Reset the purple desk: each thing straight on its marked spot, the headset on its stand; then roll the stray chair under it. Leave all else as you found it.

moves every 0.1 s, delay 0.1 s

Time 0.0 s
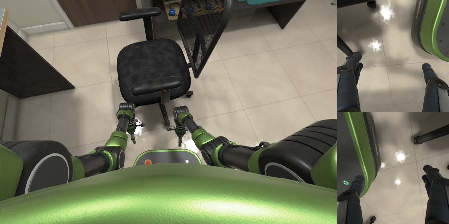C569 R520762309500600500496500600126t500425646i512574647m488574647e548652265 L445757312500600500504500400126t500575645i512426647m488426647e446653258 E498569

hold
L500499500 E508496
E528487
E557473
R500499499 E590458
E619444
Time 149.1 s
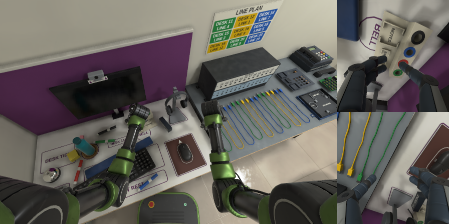C557 R560702360501600500441500419072t500455645i512544647m488544647e555656260 L456713376499599517440486579026t500522645i512479647m488479647e451654267 E500557

L493513514501515513500
L496515507
L498512502500502502500
hold
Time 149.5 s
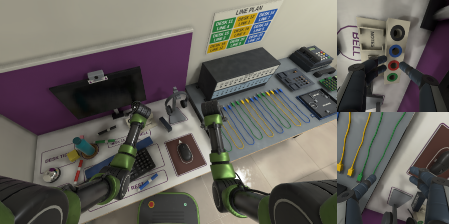C557 R560702360501600500441500419072t500455645i512544647m488544647e555656260 L454717380490598518453479586026t500522645i512479647m488479647e451654270 E500557

L500501500
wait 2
Lt500509500i500491500m500491500
Lt500517500i500483500m500483500
Lt500517500i500483500m500483500
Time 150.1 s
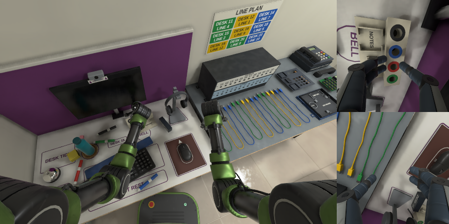C557 R560702360501600500441500419072t500455645i512544647m488544647e555656260 L453718380490598518454480586029t500524645i512477647m488478647e452653270 E500557

hold
hold
hold
L499505500
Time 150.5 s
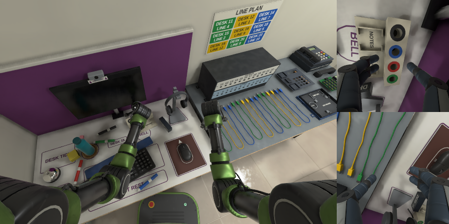C557 R560702360501600500441500419072t500455645i512544647m488544647e555656260 L454718380490598518454480586062t500540645i512461647m488461647e452653270 E500557

L498516502
L497523504
L497524504
L498518503501500500500
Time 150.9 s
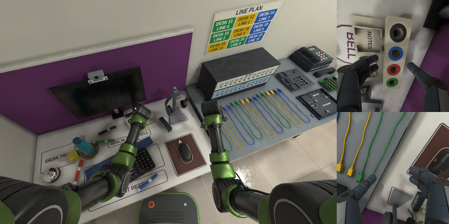C557 R560702360501600500441500419072t500455645i512544647m488544647e555656260 L453722381490598518454480586063t500541645i512461647m488461647e452653272 E500557

hold
L500504499
hold
hold
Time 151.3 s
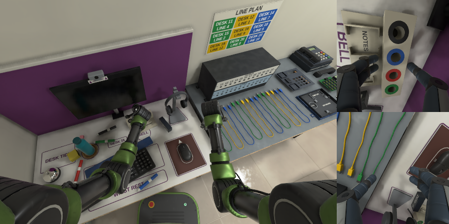C557 R560702361500600500441500419072t500455645i512544647m488544647e555656261 L452726382490598518454479586062t500541645i512461646m488461647e452652275 E500557

hold
Lt500492500i500508501m500508500
Lt500488500i500512501m500512500
Lt500488500i500512501m500512500
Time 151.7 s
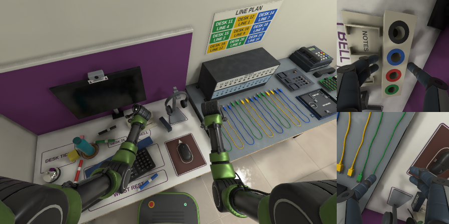C557 R560702361500600500441500419072t500455645i512544647m488544647e555656261 L453726382490598518454480586055t500537645i512464646m488464647e452652275 E500557

Lt500501500i500511501m500512500
Lt500496499i500502500m500503499
Lt500486496i500508498m500509497
Lt500475493i500513496m500514496
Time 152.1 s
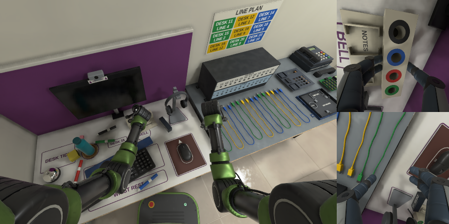C557 R560702360500600500441500419072t500455645i512544647m488544647e555656260 L453727382490598518454479586047t500535646i512471647m488471647e452652274 E500557

Lt500473491i500516495m500517495
Lt500474492i500517495m500518495
hold
Lt500476493
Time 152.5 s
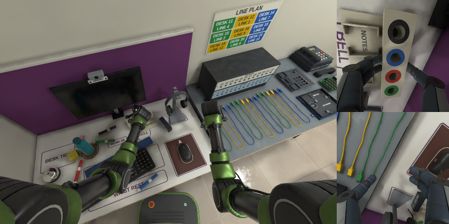C557 R560702360501600500441500419072t500455645i512544647m488544647e555656260 L453727382490598518454480586044t500533645i512471646m488471646e452652274 E500557

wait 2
L499485495500498500500
L498470490500495500500
L493451479501491500500
L488439466501488500500
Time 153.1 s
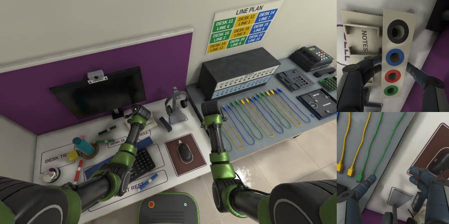C558 R560702360501600500441500419072t500455645i512544647m488544647e555656260 L452722379490598517451480585044t500532645i512471646m488470646e452653272 E500557

L481435454500487500500
L476435449500486500500
L472437448500486501500
L468440448500485501500
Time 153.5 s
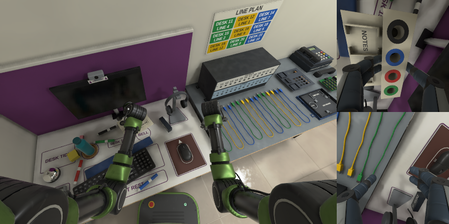C557 R560702360500600500441500419072t500455645i512544647m488544647e555656260 L446700365487598517438479576044t500532645i512470646m488470647e449656259 E500557

L464441449499485500500
L460443450499484500500
L454445453499484500500
L448449457499483501500
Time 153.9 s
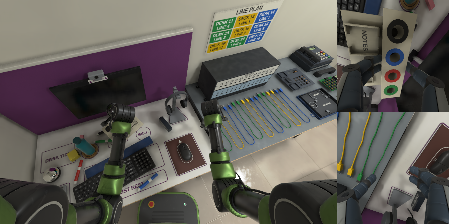C557 R560702360500600500441500419072t500455645i512544647m488544647e555656260 L431679346484598514424479562044t500532645i512470646m488470647e447658246 E500557

L439454464500482501500
L432461472500481501500
L424470481500481500500
L420478489499481500500
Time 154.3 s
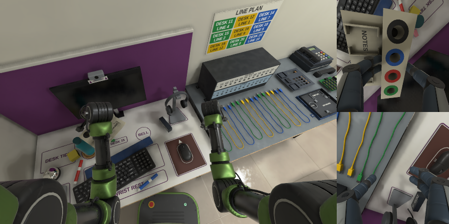C557 R560702361500600500441500419072t500455645i512544647m488544647e555656261 L412666336482598511414479546044t500532645i512470646m488470647e446658246 E500557

L417489497499482501500
L416498503499482501500
L416508507500484501500
L417515509500485501500
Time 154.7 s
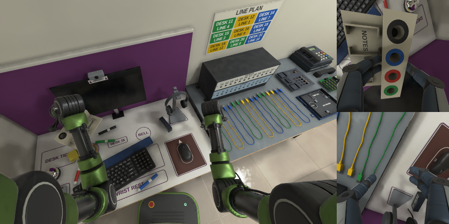C557 R560702360501600500441500419072t500455645i512544647m488544647e556656260 L384664335481598506406480527044t500532645i512470646m488470647e441657256 E500557

L420525509500488501500
L424533508500490501500
L429543505
L434550501501496501500
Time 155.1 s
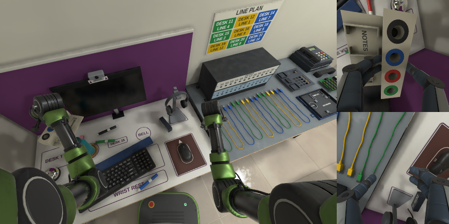C557 R560702360501600500441500419072t500455645i512544647m488544647e556656260 L358673338480598502403480514044t500532645i512470646m488470647e432654266 E500557

L440556497
L445561495i500519495m500520495
L452566492
L457568490
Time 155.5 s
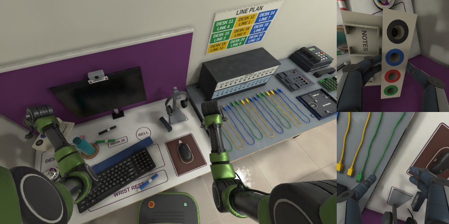C557 R560702360501600500441500419072t500455645i512544647m488544647e556656260 L337694337480598502403480511044t500531645i512470646m488470647e423651269 E500557

L465567490
L473562490
L483551492
L491538495
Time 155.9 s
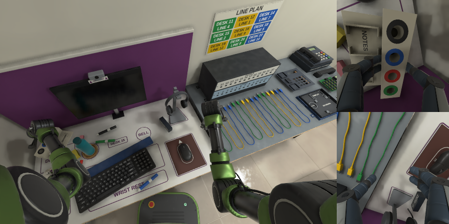C557 R560702360501600500441500419072t500455645i512544647m488544647e556656260 L325719334480598502403480511044t500531644i512470647m488470647e414646273 E500557

L496525497
L500516499
L501508499
hold
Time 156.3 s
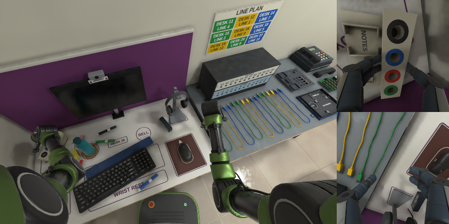C557 R560702360501600500441500419072t500455645i512544647m488544647e556656260 L323727333480598503403480511044t500532645i512470646m488470647e411644275 E500557

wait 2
L501500499t500488498i500510498m500510498
L501498500t500501500i500501500m500501500
Lt500501500i500499500m500499500
L502496499t500502500i500497500m500497500
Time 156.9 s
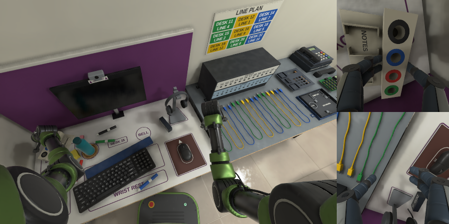C557 R560702360501600500441500419072t500455645i512544647m488544647e556656260 L323727334480598503403480511047t500534645i512470646m488470647e410644275 E500557

L503489499t500502500i500496500m500496500
L506480499t500507500i500490500m500490500
L516464502500502500500t500517500i500483500m500484500
L528451506500504499500t500515500m500486500
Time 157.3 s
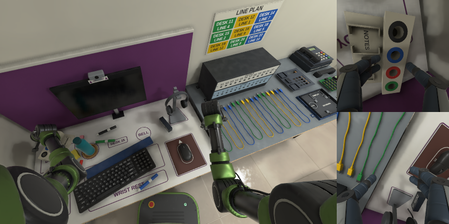C557 R560702360501600500441500419072t500455645i512544647m488544647e556656260 L324723334480598503403479511059t500539645i512463646m488463647e412645274 E500557

L544445512500507498500t500508500i500491500
L556445518500510498500t500501500
L565448522500513497500
L570452523499514497500
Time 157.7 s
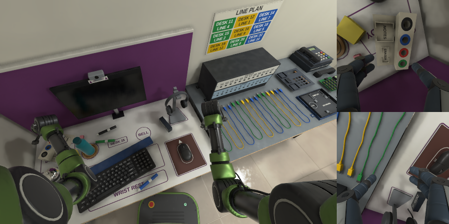C557 R560702360501600500441500419072t500455645i512544647m488544647e556656260 L339705339481598505404481520082t500551645i512452646m488452647e422651268 E500557

L573457521499516496500
L576462519499518496500
L580470515498520495500
L583478512498521495500
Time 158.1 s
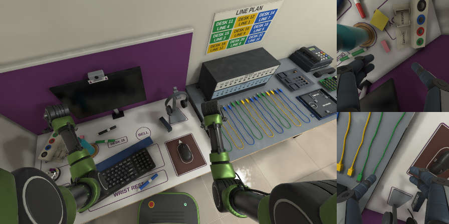C557 R560702360501600500441500419072t500455645i512544647m488544647e556656260 L364690346486599507409484538082t500550645i512451646m488452647e432654264 E500557

L586489507497522495500
L587498502497522495500
L587509498497520495500
L586516495497519496500
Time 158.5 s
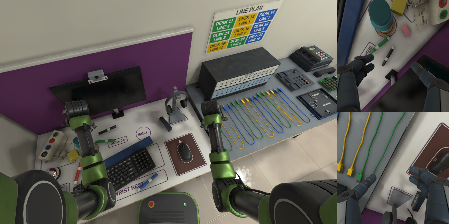C557 R560702360501600500441500419072t500455645i512544647m488544647e556656260 L393687349493600506421490561082t500550645i512451646m488452647e440656258 E500557

L585523493497516496500
L584527492497514497500
L582531492497512497500
L582533492498512498500
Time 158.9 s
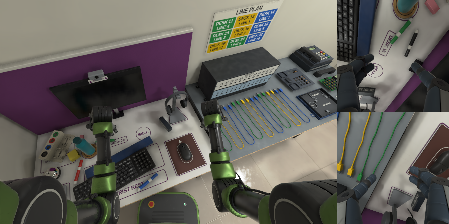C557 R560702360501600500441500419072t500455645i512544647m488544647e555656260 L422694347497600504434495575082t500550645i512451646m488452647e445658249 E500557

L580536492498511498500
L579538492498510498500
L575540492498508498500
L570541493499506498500
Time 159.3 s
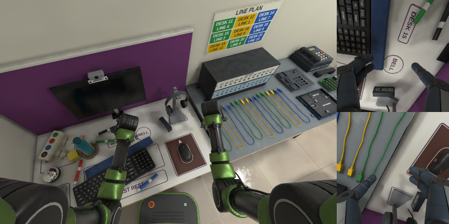C557 R560702361501600500441500419072t500455645i512544647m488544647e555656261 L450706344498600501444498583082t500550645i512451646m488452647e447658244 E500557

L556539494
L541535496500502499500
L523530497
L511524498
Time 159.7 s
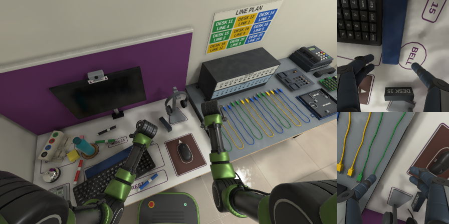C557 R560702360501600500441500419072t500455645i512544647m488544647e555656260 L468719343499600500448499585082t500550645i512451646m488452647e448658246 E500557

L503515499
hold
hold
L500500499
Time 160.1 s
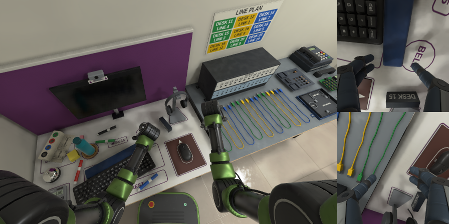C557 R560702360501600500441500419072t500455645i512544647m488544647e555656260 L470725343500600500448500585082t500550645i512451646m488452647e448658247 E500557

hold
L500501499t500496500i500504500m500504500
L500508499t500495500i500505500m500505500
L500516499t500495500i500505500
L500520499t500495500i500505500m500505500
L500519499t500495500i500505500m500505500
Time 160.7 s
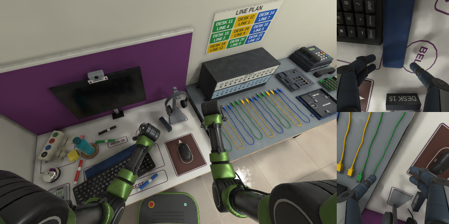C557 R560702360501600500441500419072t500455645i512544647m488544647e555656260 L470728342500600500448500585072t500545645i512456646m488456647e449658248 E500557

L499512499t500495500i500505500m500505500
Lt500495500i500505500m500505500
Lt500495500i500505500m500505500
Lt500495500i500505500
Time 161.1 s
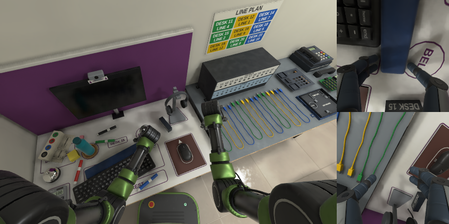C557 R560702361501600500441500419072t500455645i512544647m488544647e555656261 L470732343500600500448500585063t500540645i512461646m488459647e449658249 E500557

L499501499500500500500t500495500i500505500m500505500
Lt500500499i500505500m500505500
Lt500501500i500505500m500505500
L500501498i500505500m500505500
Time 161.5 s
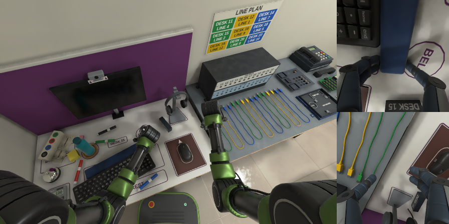C557 R560702361501600500441500419072t500455645i512544647m488544647e555656261 L470732343500600500448500585055t500537645i512466646m488465646e449658249 E500557

Lm500505500
Li500505500m500505500
Li500500501m500505500
Li500501500m500501500
Lt500490498i500507499m500506499
Lt500480496i500514497m500513497
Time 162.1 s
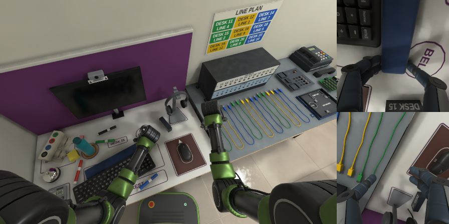C557 R560702361500600500441500419072t500455645i512544647m488544647e555656261 L470732343500600500448500585053t500538646i512468647m488468647e449658249 E500557

Lt500475493i500519495m500519495
L499501499i500519495
Lt500477494i500521495m500521495
L498500501t500479494
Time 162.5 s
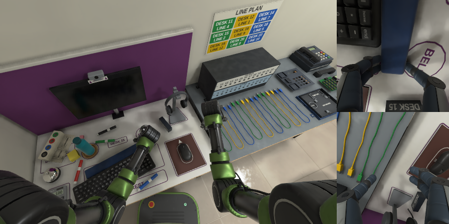C557 R560702361500600500441500419072t500455645i512544647m488544647e555656261 L470732342500600500448500585046t500532644i512469646m488469646e449658249 E500557

L493498508500497501500
L486496518500493501500
L478496529501489500500
L473496536501487500500
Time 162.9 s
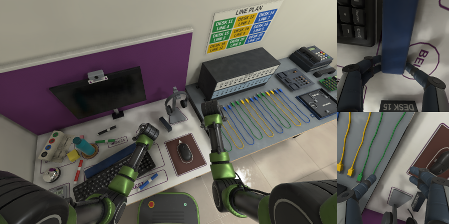C557 R560702361501600500441500419072t500455645i512544647m488544647e555656261 L466732348500600499443500582046t500533644i512470646m488470646e450657253 E500557

L474498534501487500500
L478498529500489500500
L484501520500492500500
L488502514500495501500
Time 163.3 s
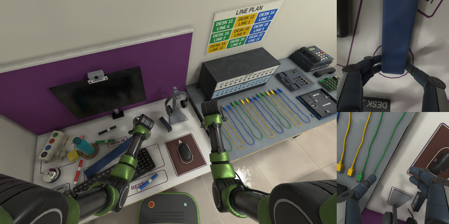C557 R560702360501600500441500419072t500455645i512544647m488544647e555656260 L458731358501600500432501573046t500533644i512470646m488470646e451655263 E500557

L493503507501497501500
hold
hold
hold
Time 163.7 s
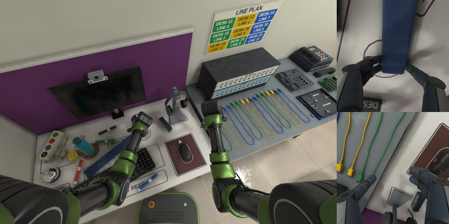C557 R560702360501600500441500419072t500455645i512544647m488544647e555656260 L456732361500600500430500571046t500533644i512470646m488470646e451655266 E500557

hold
L501499499500500500500t500484496i500515496m500515496
L501498499t500494499i500505499m500505499
Lt500501500i500499500m500499500
L501495499t500501500i500498500m500498500
L500485498t500502500i500497500m500497500
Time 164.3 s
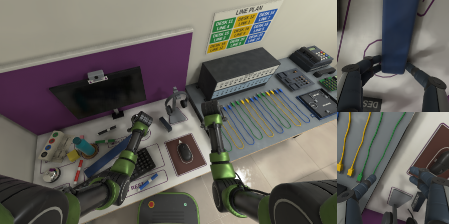C557 R560702360501600500441500419072t500455645i512544647m488544647e555656260 L457732360500600500430500571050t500536645i512468646m488468646e451655265 E500557

L497475496t500503500i500496500m500497500
L483475482t500512500i500486500m500486500
L466482464t500515500i500485500m500484500
L450492447t500510501m500488500
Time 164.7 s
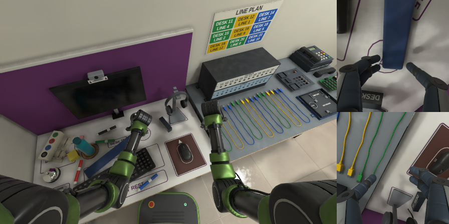C557 R560702360500600500441500419072t500455645i512544647m488544647e555656260 L454725357500600500430500571067t500543645i512459647m488460647e449656258 E500557

L442496440
L441490440
L444483444
L454487456
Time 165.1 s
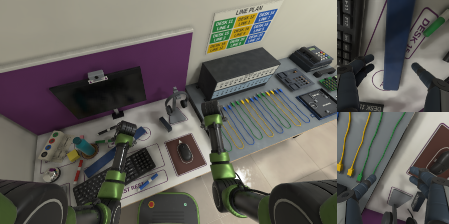C557 R560702360500600500441500419072t500455645i512544647m488544647e556656260 L437723340501600500430500572082t500550646i512452646m488451647e446658242 E500557

L465499468
L480512482
L491517492
L498514498
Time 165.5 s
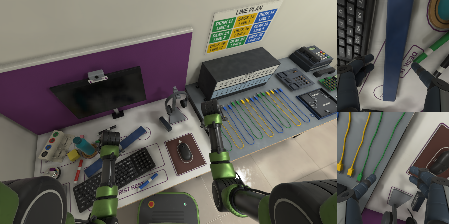C557 R560702361500600500441500419072t500455645i512544647m488544647e555656261 L423722328501600500430500572082t500550646i512451646m488451647e448657230 E500557

hold
hold
L500499499
hold
